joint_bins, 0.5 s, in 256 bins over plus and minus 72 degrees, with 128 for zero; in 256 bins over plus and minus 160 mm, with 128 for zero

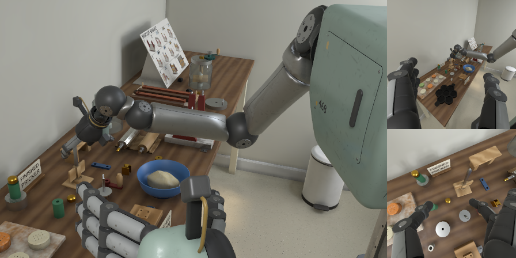R joints 18 23 -10 95 17 -84 121, 650 -423 192, 45 -39 -81, -65 -76 0, 72, tips 0 -47 145, 23 103 129, 0 43 147, -23 103 129. L joints -2 54 30 125 -65 38 148, 438 225 504, 29 -95 -13, -95 -27 -11, 126, tips 0 76 145, 23 -74 147, 0 -74 147, -23 -74 147. Torso joints 927. Base. Camera 438 580 792, -10 -88 -47, -100 8 6

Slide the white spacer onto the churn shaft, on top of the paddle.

146 137 72 126 153 100 177 96 128 136 128 128 128 128 128 120 128 128 128 128 128 128 128 128 128 128 128 255 128 128 128 128 128 128 128 128 128 128 128 128 128 128 128 128
